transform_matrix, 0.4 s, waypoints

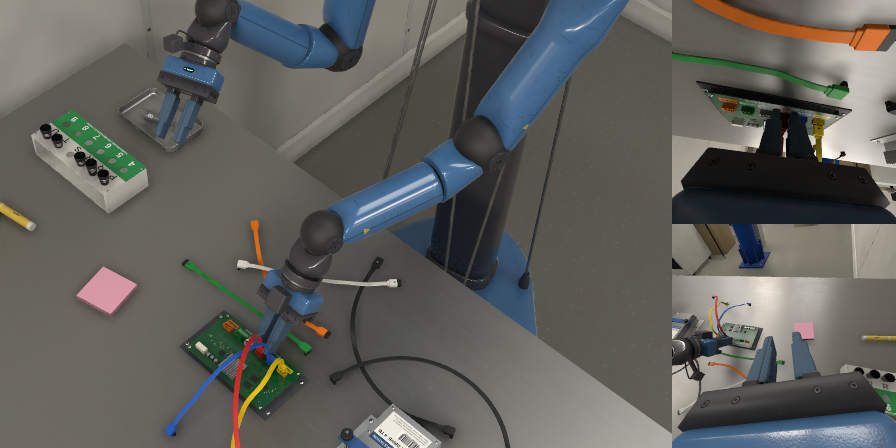R 551 -311 271, 81 14 -57, 17 -98 0, 25. L 676 -33 34, 57 -11 -81, 18 98 -1, 13. Camera 1510 569 1589, -55 -32 -77, -54 84 4
right matrix: 0.560 0.173 0.810 0.551 0.100 -0.985 0.141 -0.311 0.822 0.002 -0.569 0.271; gripper: 0.025
left matrix: -0.801 0.176 0.572 0.676 0.137 0.984 -0.111 -0.033 -0.583 -0.011 -0.813 0.034; gripper: 0.013

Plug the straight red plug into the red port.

right matrix: 0.562 0.173 0.809 0.553 0.100 -0.985 0.141 -0.311 0.821 0.001 -0.571 0.270
left matrix: -0.818 0.178 0.547 0.676 0.143 0.984 -0.108 -0.033 -0.557 -0.010 -0.830 0.031; gripper: 0.000
